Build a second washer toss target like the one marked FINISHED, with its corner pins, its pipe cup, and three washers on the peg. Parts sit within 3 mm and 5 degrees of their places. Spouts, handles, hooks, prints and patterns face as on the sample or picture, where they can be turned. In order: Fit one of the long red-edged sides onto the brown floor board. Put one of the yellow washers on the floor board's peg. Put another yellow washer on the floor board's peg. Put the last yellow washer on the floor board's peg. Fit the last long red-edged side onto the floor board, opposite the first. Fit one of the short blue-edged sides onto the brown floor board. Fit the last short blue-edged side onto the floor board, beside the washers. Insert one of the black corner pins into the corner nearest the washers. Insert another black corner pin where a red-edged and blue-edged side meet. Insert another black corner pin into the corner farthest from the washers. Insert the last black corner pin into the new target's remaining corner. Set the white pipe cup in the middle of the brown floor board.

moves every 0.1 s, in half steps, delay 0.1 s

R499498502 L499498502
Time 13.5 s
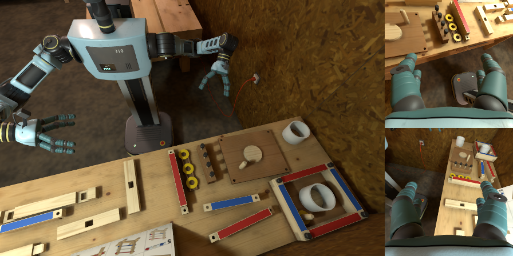C560 R400638323583549526538484409112t519434631i519566631m481566631r481434631e320647367 L531662399477571433403476509112t519566631i519434631m481434631r481566631e508668485

R499496502 L499496502
R497486501e500488500 L499486502e500486500
R497472503e500474500 L499472502e500472500
R497456503e500458500 L497456503e500458500
R499444504e501448498 L497444503e503450499
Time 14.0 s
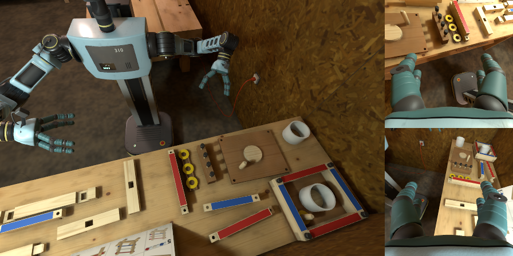C560 R399635323583549526538484409112t519434631i519566631m481566631r481434631e320643367 L532659399477571433403476509112t519566631i519434631m481434631r481566631e508665485

R499436502e503442497 L497434503e507444498
R499438502e503442497 L499438502e505444498
R499442502e501444498 L499442502e503444499
R499444502e500446500 L499446502e500446500
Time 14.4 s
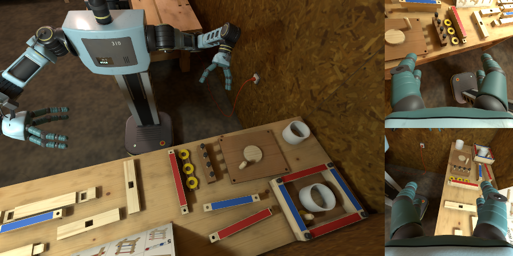C560 R400625323583550527539484409112t519434631i519566631m481566631r481434631e321634367 L531649400477571434403476508112t519566631i519434631m481434631r481566631e509655485

R497446501e500446500 L499446502e500446500
R497446503e500446500 L499446502e500446500
R497446503e500446500 L499446502e500446500
R499446502e500446500 L497446501e500446500
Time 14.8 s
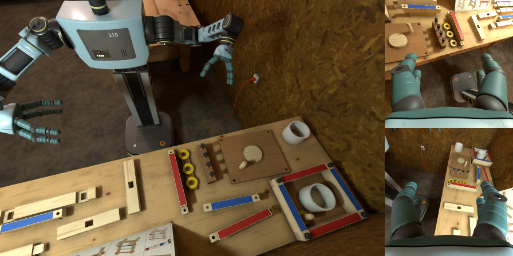C560 R399616323583550526539484409112t519434631i519566631m481566631r481434631e321624367 L532640400477571433403476509112t519566631i519434631m481434631r481566631e509646485

R499444502e501446498 L497444501e500446500
R499444502e500446500 L497444501e500446500
R499444504e500446500 L499444502e500446500
R499446504e500446500 L499446502e500446500
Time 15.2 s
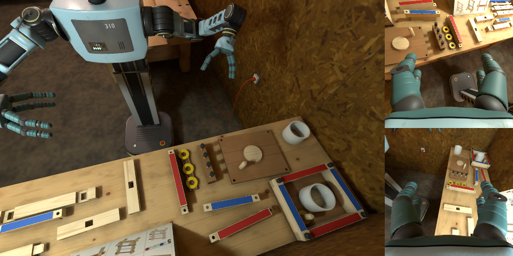C560 R400607323583550526538484409112t519434631i519566631m481566631r481434631e321615367 L531630399477571433403476509112t519566631i519434631m481434631r481566631e509637485

R497450503e500448500 L499450504e497448501
R497458501e499452502 L499458504e492452504
R497472501e499466502 L497472503e493464502
hold
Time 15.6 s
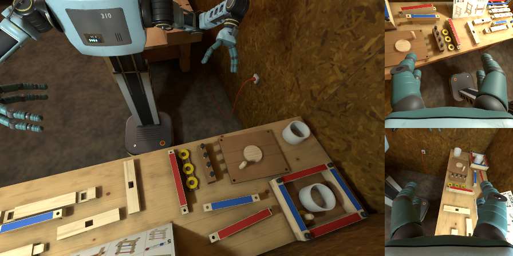C560 R400599323583549526539484409112t519434631i519566631m481566631r481434631e320607367 L532623400477571433403476509112t519566631i519434631m481434631r481566631e508629485

L497494501
hold
hold
L501512496499496497500
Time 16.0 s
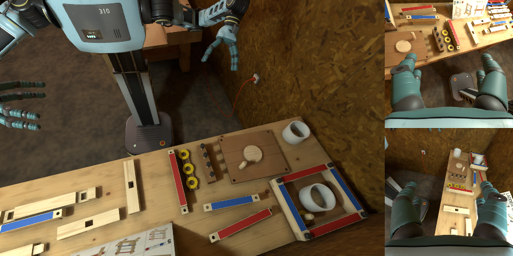C560 R399598323583549526538484409112t519434631i519566631m481566631r481434631e320607368 L531622399477571433403476509112t519566631i519434631m481434631r481566631e508628485

L503530491499492497500
L506556479498484495500
L508580467499478491500
L512602457498472489500
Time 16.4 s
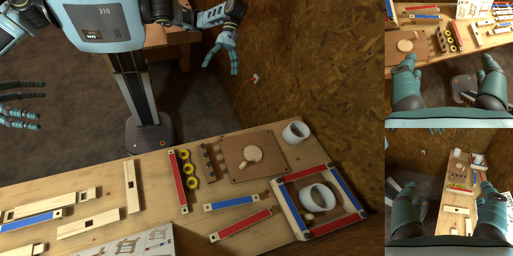C560 R399598323583550526538484409112t519434631i519566631m481566631r481434631e320607368 L533630396484571432402479501112t519566631i519434631m481434631r481566631e503631486

L514616452499470487500
L514624450499468487500
L512626449499466485500
L513628447501464485500
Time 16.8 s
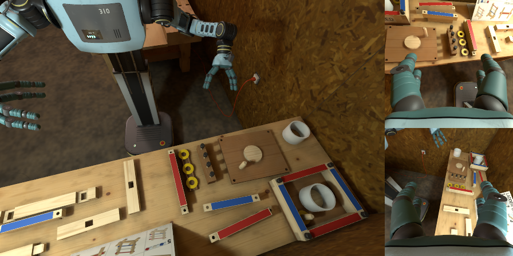C560 R399598323583550526538484409112t519434631i519566631m481566631r481434631e320607368 L536651387501571430402486484112t519566631i519434631m481434631r481566631e496636486

L513628447501464485500
L515628448501466485500
L513626447503466486500e467552451
L512618449503468486500
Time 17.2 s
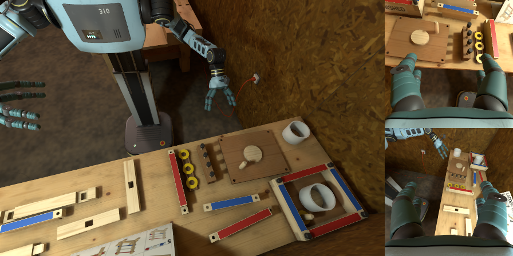C560 R399598323583550526538484409112t519434631i519566631m481566631r481434631e320607368 L539672378521571433407493464112t519566631i519434631m481434631r481566631e490644481

L510606455502472488500
L507582464503478491500
L503558474503484492500
L501532485
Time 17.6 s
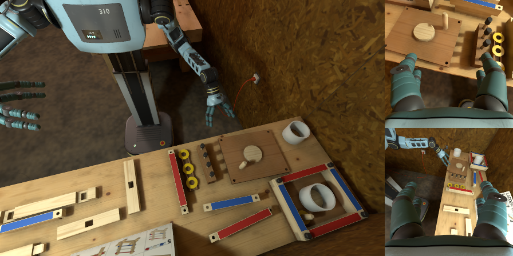C560 R399598323583550526538484409112t519434631i519566631m481566631r481434631e320607368 L541688371534571438412499452112t519566631i519434631m481434631r481566631e484651472

L500516496
hold
hold
hold
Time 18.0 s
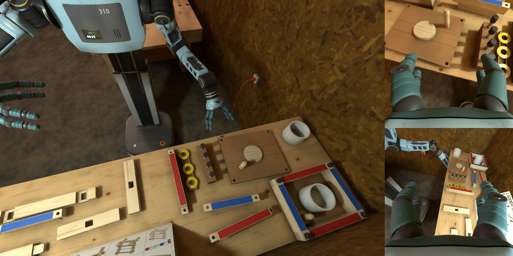C560 R399598323583549526538484409112t519434631i519566631m481566631r481434631e320607368 L541690370535571439413500450112t519566631i519434631m481434631r481566631e483652470

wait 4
L500496504
hold
hold
hold
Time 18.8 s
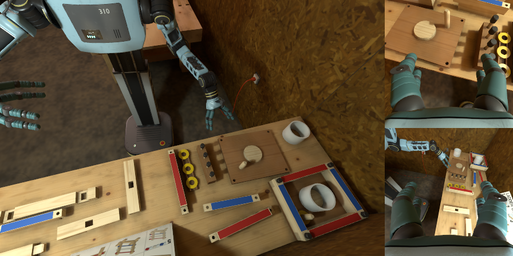C560 R399598323583549526538484409112t519434631i519566631m481566631r481434631e320607368 L542689371535571439413500450112t519566631i519434631m481434631r481566631e483652470

hold
B501503499
B503509498
B506516497
B508523496
